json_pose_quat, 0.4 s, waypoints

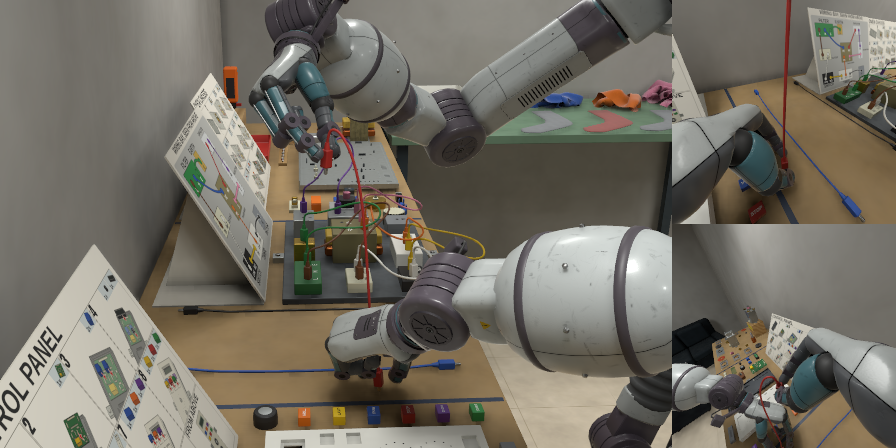R 634 171 339, -45 55 -71, 77 64 0, 0, tips 21 44 153, 24 73 155, 9 55 83. L 558 215 35, -23 -50 -83, -95 31 7, 12, tips 21 -35 153, 23 -80 155, 9 -55 93. Base. Camera 658 1147 582, -4 -94 -34, -100 5 0
{"right": {"position": [0.634, 0.171, 0.339], "rotation": [0.347, -0.391, -0.837, -0.164], "gripper": 0.000, "thumb": [0.021, 0.044, 0.153], "index": [0.024, 0.073, 0.155], "middle": [0.009, 0.055, 0.083]}, "left": {"position": [0.558, 0.215, 0.035], "rotation": [0.252, 0.569, -0.770, 0.141], "gripper": 0.012, "thumb": [0.021, -0.035, 0.153], "index": [0.023, -0.080, 0.155], "middle": [0.009, -0.055, 0.093]}, "base": [0.000, 0.000, 0.000]}

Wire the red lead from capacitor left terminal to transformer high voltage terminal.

{"right": {"position": [0.633, 0.171, 0.338], "thumb": [0.023, 0.050, 0.152], "index": [0.025, 0.068, 0.154], "middle": [0.009, 0.055, 0.082]}, "left": {"gripper": 0.001, "thumb": [0.022, -0.042, 0.153], "index": [0.025, -0.070, 0.155]}}
